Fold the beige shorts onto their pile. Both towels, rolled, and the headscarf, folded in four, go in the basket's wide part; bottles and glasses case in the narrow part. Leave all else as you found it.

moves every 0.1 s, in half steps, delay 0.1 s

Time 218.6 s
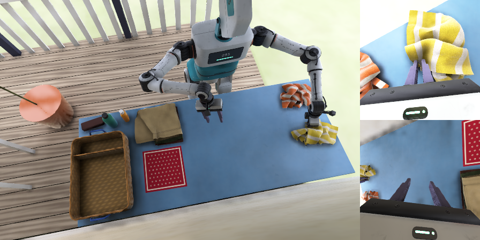C568 R542760356531593482406533511064e454717393 L710820371534594494484499401014e681735447

L501508504503500501493
L501508504503500501493
hold
hold
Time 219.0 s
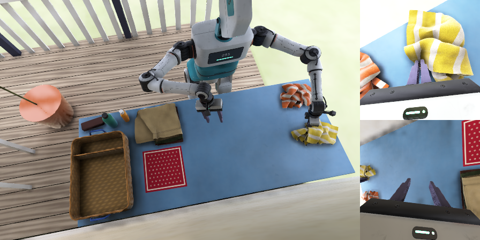C568 R542760356531593482406533511064e454717393 L710820371534594494484500401006e681735447

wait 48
R482500498498486501480 L486494496501498502500
R464500493494472502500 L473478490501496504500
R455500492494468500500 L466466486501496504490
R456500494494468502500e469508521 L465464484501496504500
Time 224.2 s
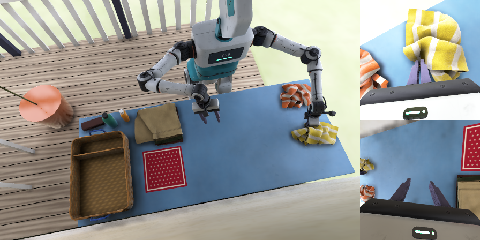C568 R536760354533593484406533494064e449719396 L705816369532595496486500401006e680734445

R465502495494472502500 L455478479500494506500
R473504496496476499500 L443492475501492508500
R473506496495478498500 L437498475501494508500
R473504496495478498500 L434496474501494508500
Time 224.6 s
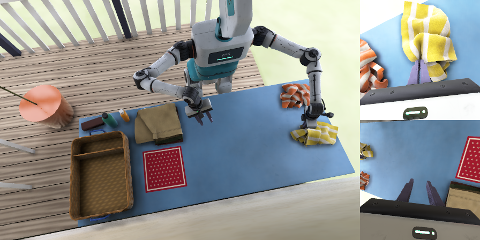C568 R529761353537592487409532474044e443722400 L694813364527596497491500400004e677733440

R476504498495478498500 L434496474501494508500e476496466
R475506496495480498500 L436498473500494506500e476496466
R475504496495480498500 L436496473500494506500e474498467
R473504496496478499500 L438496475501492508500e473498469
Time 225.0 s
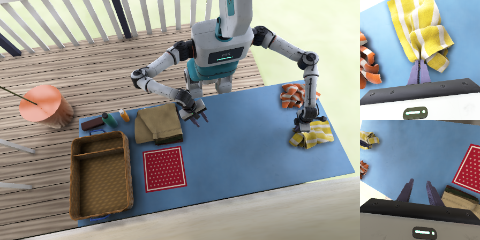C568 R524762353541591490415533458044e439724403 L679812358522597499496500400004e672732433

R473506496496478499500 L438496475501492508500
R475504496495480498500 L436496473501494508500
R480504498495480498500 L433500478499494509500
R484504497495482498500 L433502483498492507500
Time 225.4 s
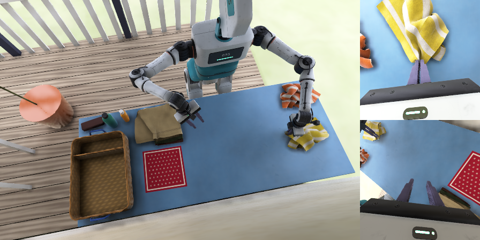C568 R518763352543590493424532444044e437726405 L665812353516599500501500400004e666733426

R487504498495484498500 L433502485498492507500
R487502498494484500500 L434500487501492508500
R487502498494482500500 L434500487501492508500
R487504498495482498500e499500503 L432500485499492509500e474498479
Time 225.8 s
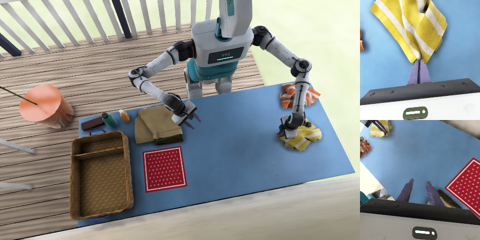C568 R515763352545589495432530433044e436727406 L650812350511599501507500400004e660734422

R485506499495484498500 L432502485499492509500e474498479
R485504499493484498500 L433500485499492509500e472502480
R487504498493482498500 L433500485498492507500
R486504496496482499500 L433502485498492507500
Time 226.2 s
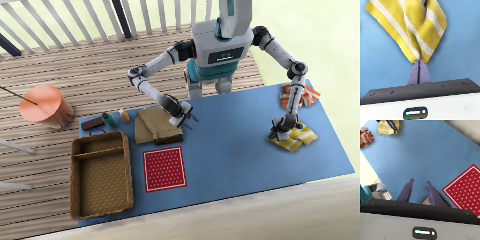C568 R512764351547588497443528423044e434728408 L636812347505600500513499401004e654734418

R485502499496484499500 L433502485501492508500
R487504498493484498500 L434502487501492508500
R489504498492482496500 L433500495498496507500
R491504499492482496500 L434500504496500508500
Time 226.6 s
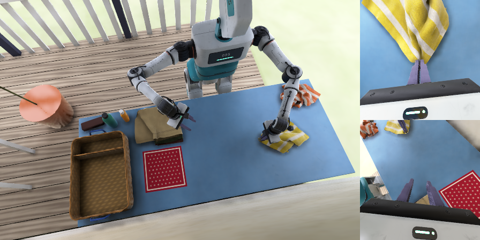C568 R509765351549587499454525415044e434729409 L621812344499600500517500402004e648736414

R492504501493482498500 L434502506499500509500e487496494
R492504501493482498500 L435502507501500508500
R491504499494482496500 L434500506498500507500
R491504499494482496500 L433502508498500507500
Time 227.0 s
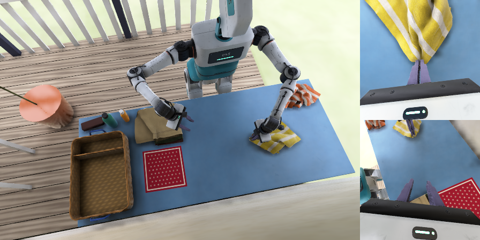C568 R507766351551586502467521408044e433729409 L606813345494600499517500401004e645736412

R491504499492482496500 L435502507499498509500
R492504501492482496500 L432502506499500509500
R492504501492482496500 L432502506499500509500
R493504498493482498500 L436502509498500507500
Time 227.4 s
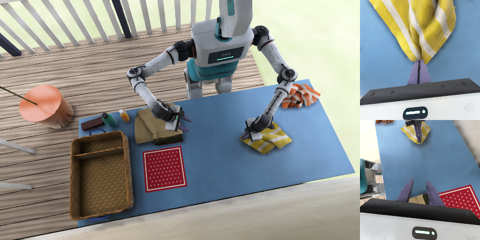C568 R505767351553585504481517403044e433730410 L591813347488599498517500401004e641737411

R496504499492482496500 L444502515500500506500e485498494
R501506502490480495500 L453504522500500506500
R501506502490480495500 L455504528499500504500
R503504501490480497500 L457506528499498504500
